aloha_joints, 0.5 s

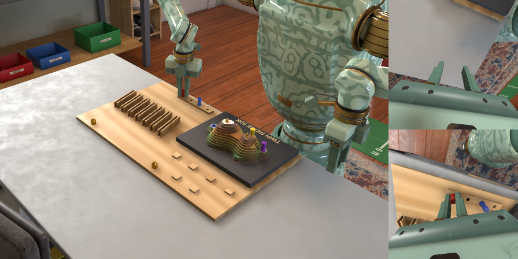R joints 114 63 -126 135 -128 80 -165, 369 -260 35, 0 1 -100, -59 81 1, 12. L joints 115 81 -100 129 127 -109 2, 397 355 144, 0 0 -100, -98 -18 0, 44. Torso joints 220. Base. Camera 1154 757 755, -53 -64 -56, -78 62 3
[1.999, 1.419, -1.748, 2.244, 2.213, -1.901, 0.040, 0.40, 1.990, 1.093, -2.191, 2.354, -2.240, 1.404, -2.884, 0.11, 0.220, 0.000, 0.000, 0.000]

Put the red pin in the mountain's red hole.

[1.999, 1.420, -1.748, 2.243, 2.212, -1.900, 0.038, 0.40, 2.026, 1.070, -2.159, 2.378, -2.201, 1.445, -2.872, 0.00, 0.220, 0.000, 0.000, 0.000]
